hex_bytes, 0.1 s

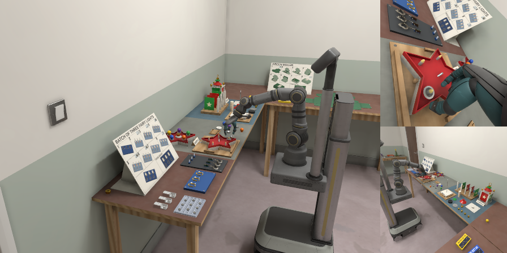R 245 778 1853, 0 100 0, -97 0 -26, 24, tips 13 14 104, 13 65 105, 5 37 62. Base. Camera 1640, 0 37 93, 100 1 0

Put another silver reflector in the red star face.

6F57517F8800800800B17800800800800800800800800800800800800
